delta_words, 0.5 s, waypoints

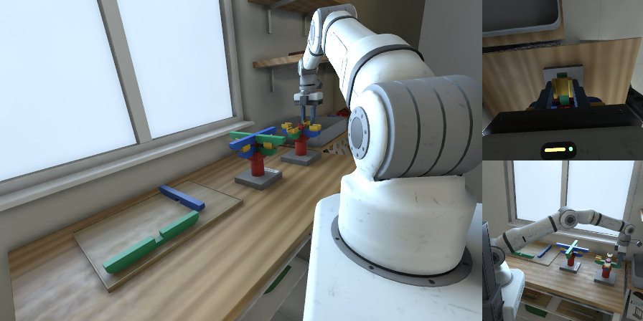R 276 214 995, 0 100 1, 73 0 -68, 33. Base. Camera 371, -4 35 94, 99 11 0

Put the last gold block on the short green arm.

R down 5 close 32 B500500500
